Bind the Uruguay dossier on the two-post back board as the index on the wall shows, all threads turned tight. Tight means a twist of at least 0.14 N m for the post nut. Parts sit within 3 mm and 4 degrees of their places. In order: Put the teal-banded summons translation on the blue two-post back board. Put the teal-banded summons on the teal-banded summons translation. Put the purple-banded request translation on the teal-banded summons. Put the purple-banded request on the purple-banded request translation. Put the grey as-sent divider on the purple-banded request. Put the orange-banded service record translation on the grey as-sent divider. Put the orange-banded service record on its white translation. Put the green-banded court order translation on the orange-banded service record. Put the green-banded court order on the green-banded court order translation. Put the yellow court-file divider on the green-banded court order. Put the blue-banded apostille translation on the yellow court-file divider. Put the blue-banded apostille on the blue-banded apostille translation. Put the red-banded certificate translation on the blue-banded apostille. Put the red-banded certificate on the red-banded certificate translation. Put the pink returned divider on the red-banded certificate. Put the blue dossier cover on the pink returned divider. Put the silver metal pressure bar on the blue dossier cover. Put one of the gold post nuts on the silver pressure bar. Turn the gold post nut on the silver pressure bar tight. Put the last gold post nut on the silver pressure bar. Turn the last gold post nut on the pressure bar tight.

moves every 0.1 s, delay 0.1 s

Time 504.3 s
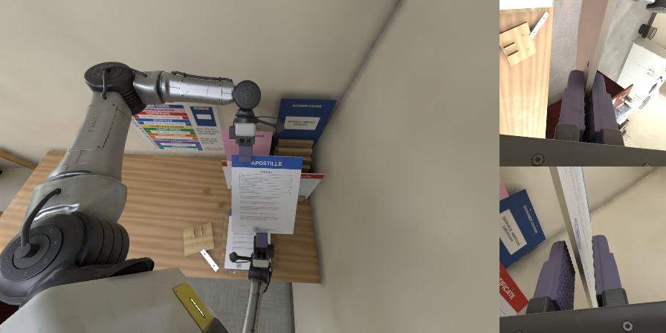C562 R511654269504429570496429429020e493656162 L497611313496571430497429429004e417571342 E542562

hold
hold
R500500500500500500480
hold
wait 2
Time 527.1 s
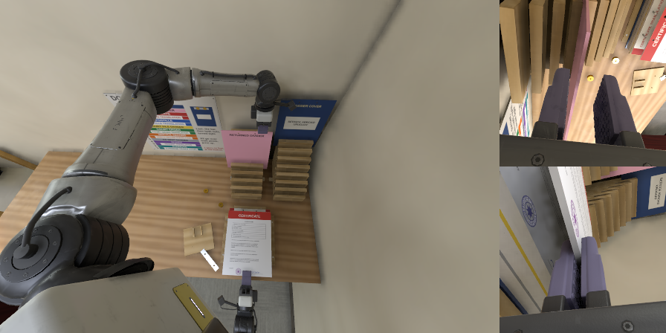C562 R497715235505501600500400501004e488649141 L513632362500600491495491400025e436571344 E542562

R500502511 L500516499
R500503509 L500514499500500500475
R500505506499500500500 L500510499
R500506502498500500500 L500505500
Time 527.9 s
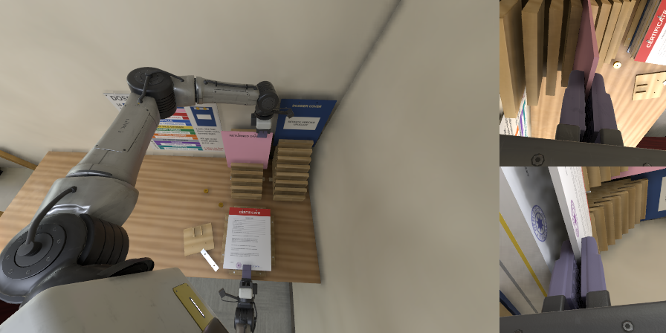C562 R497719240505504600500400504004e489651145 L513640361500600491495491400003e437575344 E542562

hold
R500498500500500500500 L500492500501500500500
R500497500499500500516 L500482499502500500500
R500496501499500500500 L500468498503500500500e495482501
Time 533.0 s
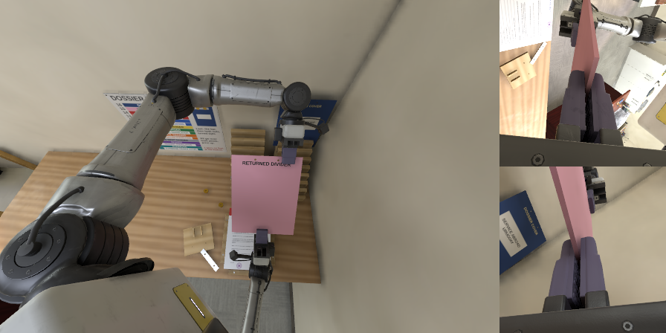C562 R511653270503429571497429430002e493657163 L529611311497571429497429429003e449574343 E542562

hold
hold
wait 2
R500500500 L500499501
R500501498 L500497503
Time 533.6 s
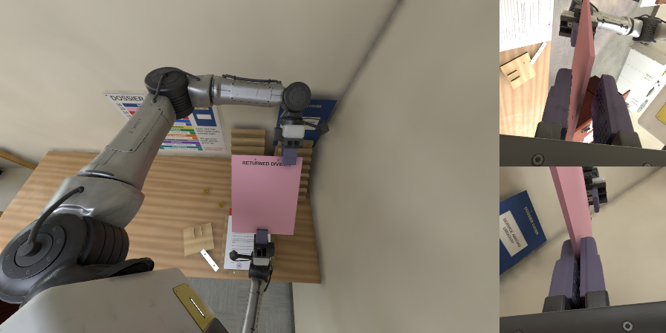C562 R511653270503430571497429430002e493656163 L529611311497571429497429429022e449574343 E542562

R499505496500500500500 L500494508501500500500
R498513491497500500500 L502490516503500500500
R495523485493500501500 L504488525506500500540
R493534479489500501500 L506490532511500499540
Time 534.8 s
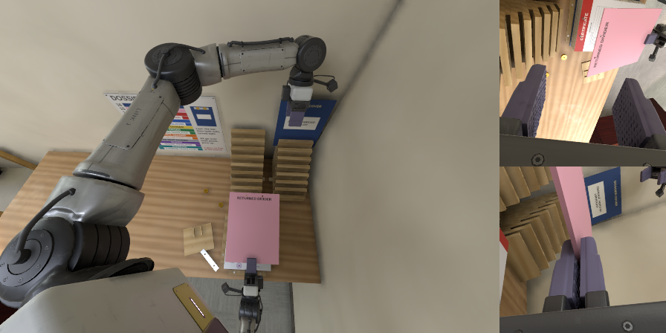C562 R502692247505471595499404471002e490651143 L536603347499594467496467406060e458560341 E542562

R490543475484500500500 L509496543519500499500
R493532481488500500500 L509497541518500499500
R495520487492500500500 L508500537516500500500
R497509494 L506508529512500500500e511499496
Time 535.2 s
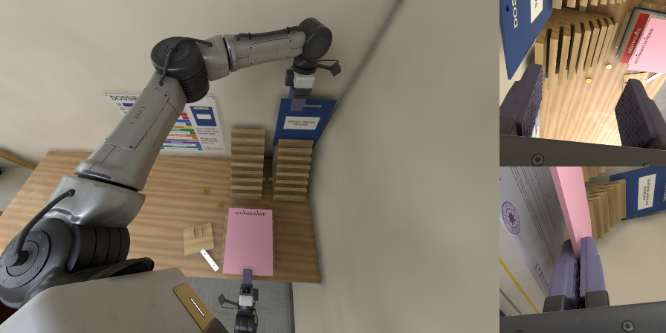C562 R498711236505495600500400495002e488649140 L539601366500600493496493400066e464557340 E542562

R500503498 L504515519508501500500
L501516510
L501513503
hold
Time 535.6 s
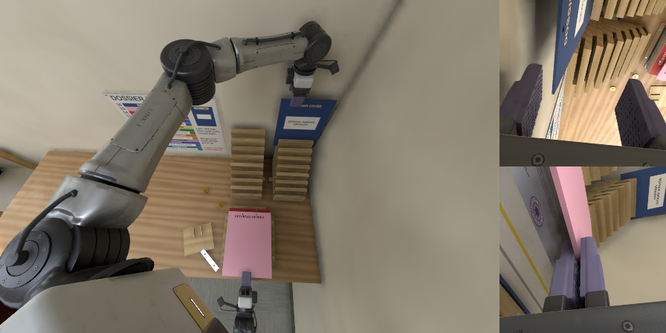C562 R496715234505500600500400500002e488649140 L541605377500600508495508400066e467558338 E542562

L500502500
L500500500
hold
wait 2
R500500503 L500503500
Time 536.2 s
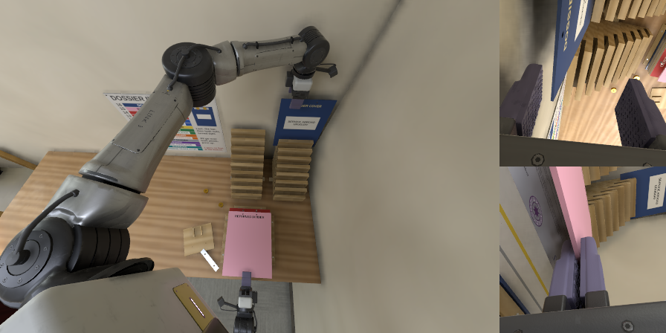C562 R497715234505500600500400500002e488649140 L542608377500600509495509401066e467559339 E542562

R500500505 L500507501
R500501509 L500512501
R500502512 L500516501
R500503512500500500500 L500517501
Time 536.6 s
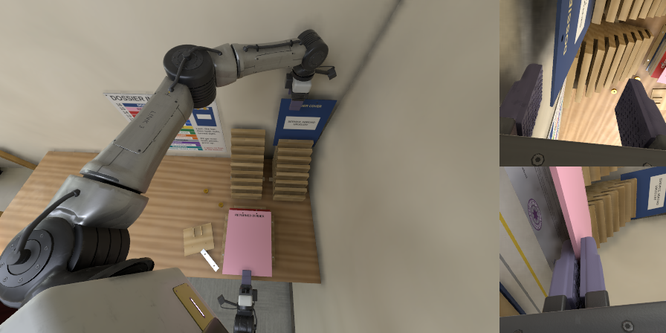C562 R497715236505500600500400500002e488650141 L542610377500600509495509400066e468561339 E542562

R500504509 L500514500499500499460
R500504505498500500500 L500510498498500500460
R500503502497500501500 L500506498497500500460
R500502500497500501500 L500502497497500500500
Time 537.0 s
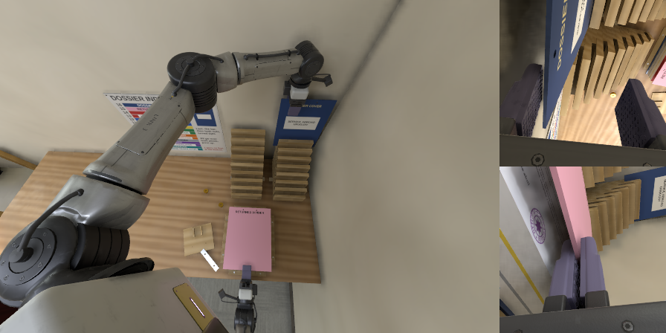C562 R497717240505501600500400501002e489651145 L542616377501600507495507400066e468564339 E542562

R500501500498500500500 L500501497498500500460
L500501498499500500460
R500500500500500500500 L500500499499500500460
L500500500499500500465
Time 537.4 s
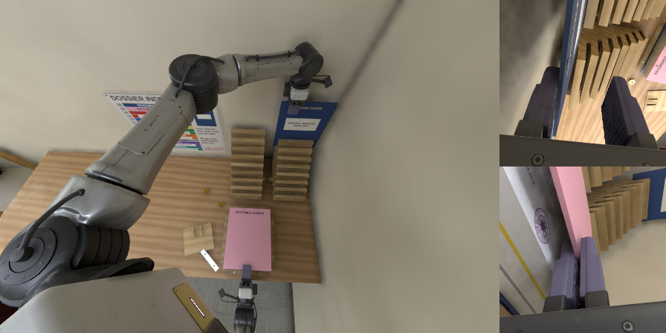C562 R497718240505506600500400506002e488651144 L542617376500600504495504400035e468565339 E542562

L500500500
hold
hold
hold
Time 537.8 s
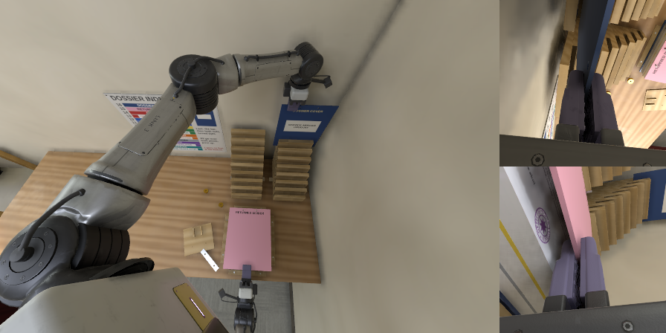C562 R497718240505506600500400506002e488651144 L542617376500600503495503400003e468565339 E542562

hold
hold
R500498500500500500500 L500493499501500500500
R500497501499500500518 L500483498502500500500
R500496501499500500500 L500469498502500500500e497481500
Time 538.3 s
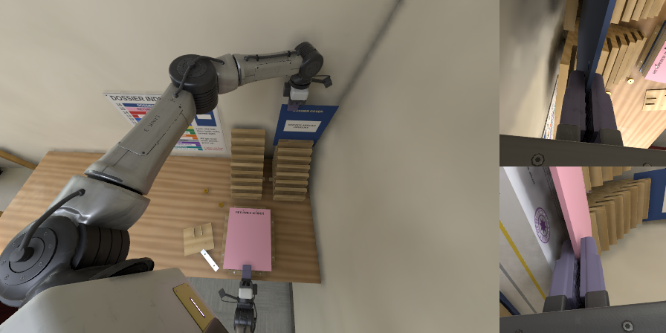C562 R497717240505506600501400506002e488650144 L541616376500600504495504400003e468565339 E542562

R500496501499500500500 L499460496502500500500e494474499
L495461490501500499500
R500499500 L490470482497500499500
R499501497499500500500 L481485473491500500500
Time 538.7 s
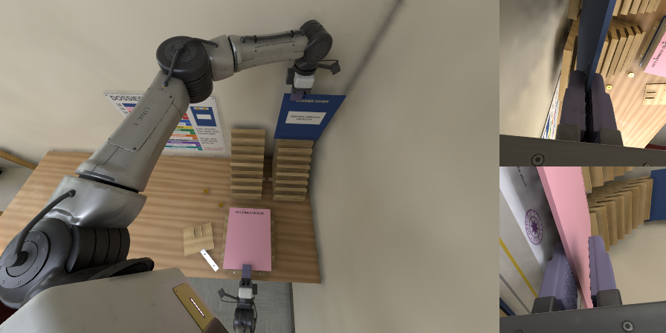C562 R497716240505508600500400508019e488650142 L541602373500600506495506400003e465556339 E542562

R500502494 L475499464486500501500
R499502488499500500500 L470509459483500501500
R499501484499500500500 L468512457482500501500e463509507
R500498484500500500500 L467512456481500501500
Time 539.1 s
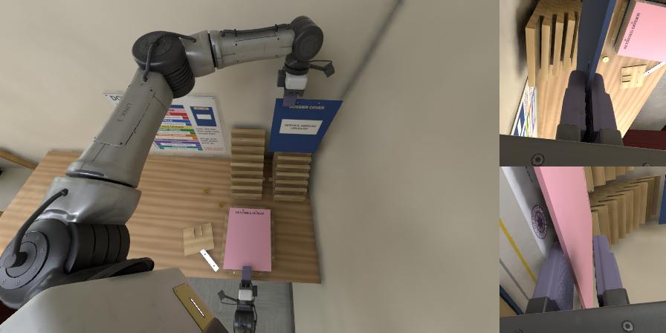C562 R497717238505510599500400510021e488649140 L531599359500599489495489401003e452556342 E542562

R502492489503500500500 L468511456481500501500
R504481500509500500500 L468512456481499501500
R507471512513500499500 L468512456481500501500
R509463521516500499500 L468511457481500501500e466513499
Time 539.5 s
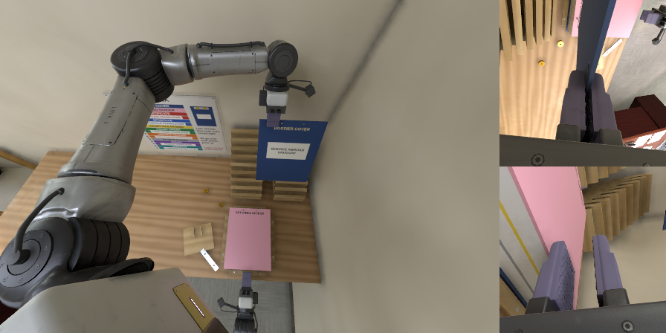C562 R497714233505507600500400507020e488647137 L519604342498594466495466406003e437562344 E542562

R510458525518500499500 L468510458481500501500
R510457525520500499500 L469510460482500501500
R511457525520500499500 L472509463483500500500
R511457525519500499500 L479506472487500500500
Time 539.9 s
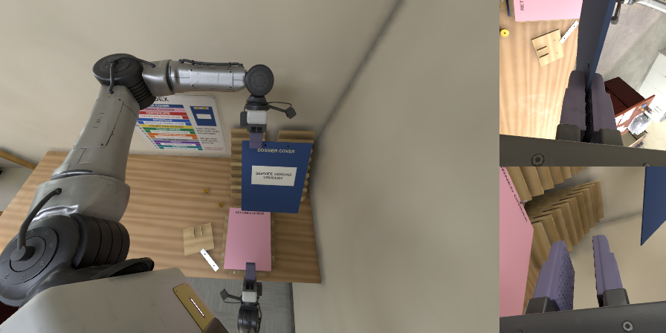C562 R501698242505482598499402482020e489649140 L505608324497582442496442419003e423568343 E542562

R510457525519500499500 L487504482492500500500
R510458525519500499500 L494502491495500500500
R511458524519500500500
R511459523519500500500
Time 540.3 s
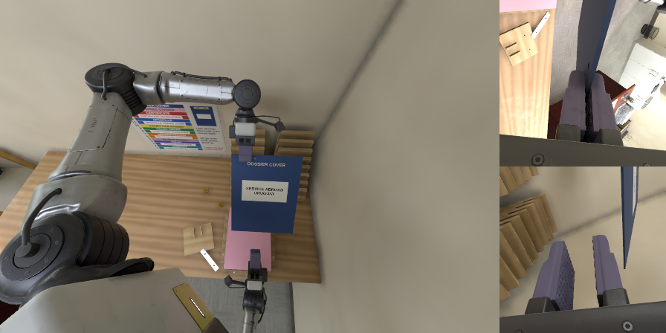C562 R506677254504452587497413452020e491653148 L497611313497571430496430429003e417571342 E542562

R509463521517500499500
R507472516513500499500 L500500500
R505482509508500500500
R502492504504500500500
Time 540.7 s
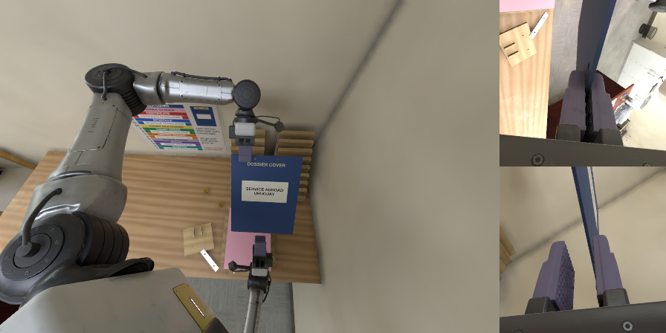C562 R510661263503432573497427432020e493656158 L497611313497571429496429429003e417571342 E542562

R500498501
hold
hold
R500497503
R500494506
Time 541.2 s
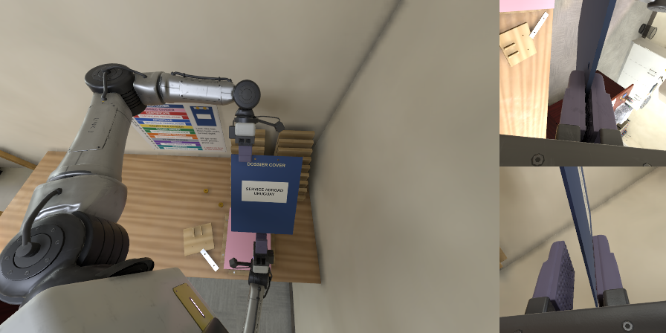C562 R510659264503429570497429429020e494656159 L497611313497571429496429429003e417571342 E542562

R501490511
R501487513
R501488512
R500492508
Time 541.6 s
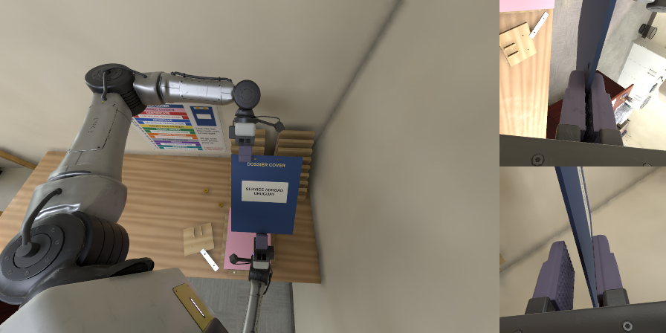C562 R511656267503429571497429429020e493656162 L497611313497571429496429429003e417571342 E542562

hold
R500499501
R500500500500500500480
hold
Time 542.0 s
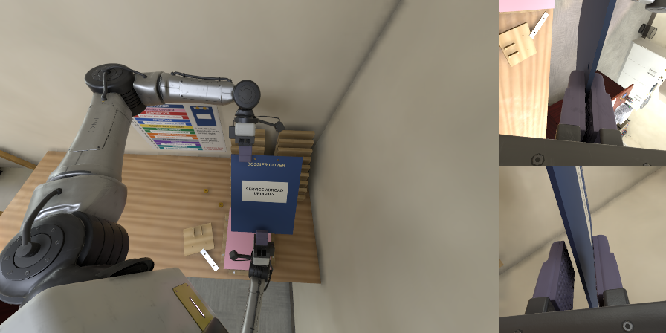C562 R511653270503429571497429429020e493656163 L497611313497571429496429429003e417571342 E542562

hold
hold
hold
hold
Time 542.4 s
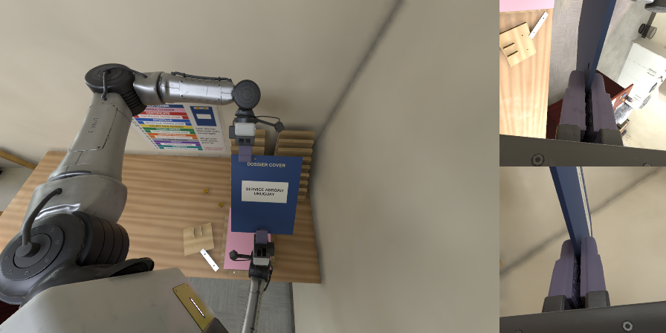C562 R511653270503429570497429429003e493656163 L497611313497571429496429430003e417571342 E542562

L500500500500500500519
hold
hold
hold
hold
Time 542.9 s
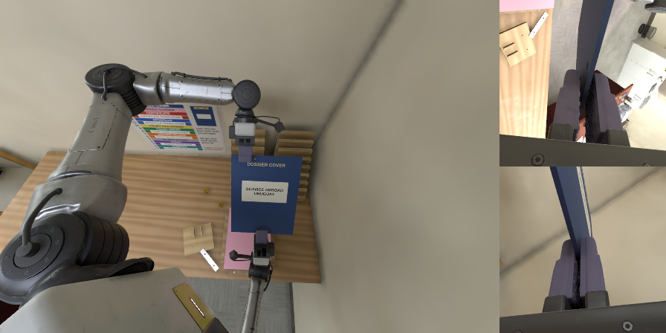C562 R511653270503429571497429429002e493656163 L497611313497571429496429430014e417571342 E542562

hold
L500499501
R500501498 L500497504
R499505496499500500500 L500495507501500500500
